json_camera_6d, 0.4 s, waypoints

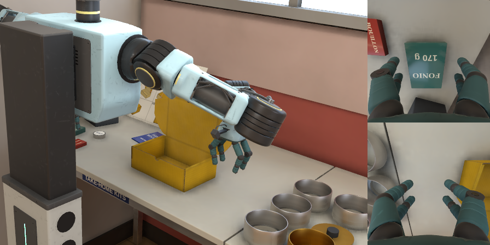R 135 121 1447, -6 94 34, -74 -27 61, 58, tips 19 -37 131, 19 37 131, -19 37 131, -19 -37 131. L -479 5 1921, -6 94 35, -85 -23 48, 109, tips 18 62 131, 19 -64 131, -19 -63 131, -19 63 132. Base. Camera 1520, 6 -94 -35
{"right": {"position": [0.135, 0.121, 1.447], "rotation": [-0.668, 0.220, -0.711, -0.742, -0.269, 0.614], "gripper": 0.058, "thumb": [0.019, -0.037, 0.131], "index": [0.019, 0.037, 0.131], "middle": [-0.019, 0.037, 0.131], "ring": [-0.019, -0.037, 0.131]}, "left": {"position": [-0.479, 0.005, 1.921], "rotation": [-0.531, 0.264, -0.805, -0.845, -0.231, 0.482], "gripper": 0.109, "thumb": [0.018, 0.062, 0.131], "index": [0.019, -0.064, 0.131], "middle": [-0.019, -0.063, 0.131], "ring": [-0.019, 0.063, 0.132]}, "base": [0.000, 0.000, 0.000]}

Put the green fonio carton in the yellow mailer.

{"right": {"position": [0.135, 0.121, 1.447], "rotation": [-0.668, 0.220, -0.711, -0.742, -0.270, 0.613], "gripper": 0.058, "thumb": [0.019, -0.037, 0.131], "index": [0.019, 0.037, 0.131], "middle": [-0.019, 0.038, 0.131], "ring": [-0.019, -0.037, 0.131]}, "left": {"position": [-0.476, 0.016, 1.921], "rotation": [-0.531, 0.264, -0.805, -0.846, -0.231, 0.481], "gripper": 0.098, "thumb": [0.018, 0.056, 0.132], "index": [0.019, -0.056, 0.132], "middle": [-0.019, -0.056, 0.132], "ring": [-0.019, 0.057, 0.132]}, "base": [0.000, 0.000, 0.000]}
